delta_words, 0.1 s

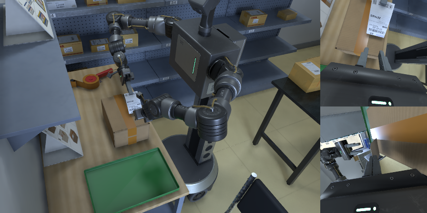R -102 907 1062, 34 45 -82, -17 89 42, 0. L -34 907 898, -25 77 59, 92 0 39, 30. Base. Camera 1123, 4 68 73, 100 -6 0

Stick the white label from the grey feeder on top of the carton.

R left 1 down 2 away 1 close 1 L left 2 down 2 away 4 tipnear 2 B500500500
